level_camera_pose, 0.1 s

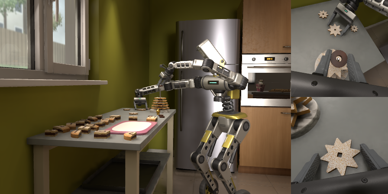R -36 237 2504, 15 64 -75, -98 0 -20, 89. L 124 21 2366, -45 74 50, 74 0 67, 34. Base. Camera 1072, 0 5 100, 100 -1 0
R491559876515564425402500480089 L531505841455574550574500567034 B500500500

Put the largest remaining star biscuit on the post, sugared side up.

R491559876515564425402500481086 L531508841455574550574500567032
